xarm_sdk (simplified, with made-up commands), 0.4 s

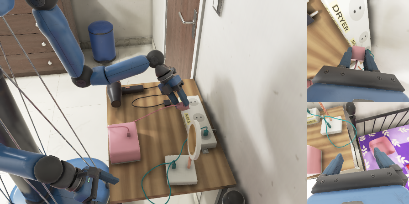R 423 -212 97, 72 16 -67, 26 -97 5, 94. L 583 247 99, 59 -30 -75, 75 -16 64, 37. Base. Camera 635 -596 907, -15 71 -69, 98 21 0
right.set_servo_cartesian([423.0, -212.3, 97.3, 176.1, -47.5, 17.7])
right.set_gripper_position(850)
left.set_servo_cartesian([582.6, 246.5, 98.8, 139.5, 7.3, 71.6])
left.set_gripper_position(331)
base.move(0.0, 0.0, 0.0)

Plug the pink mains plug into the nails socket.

right.set_servo_cartesian([423.3, -212.2, 97.1, 176.1, -47.4, 17.7])
left.set_servo_cartesian([645.5, 251.9, 103.4, 163.9, 35.4, 95.4])
left.set_gripper_position(0)
